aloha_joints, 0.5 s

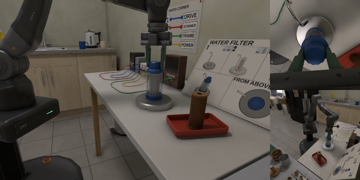R joints -23 42 62 0 76 122, 628 173 938, 1 0 -100, 99 -14 1, 46. Torso joints 358. Camera 737 -453 1033, -28 91 -31, 95 30 1
[-0.407, 0.726, 1.075, -0.003, 1.335, 2.122, 0.42, 0.358]

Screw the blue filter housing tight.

[-0.405, 0.731, 1.066, 0.004, 1.345, 2.924, 0.52, 0.358]
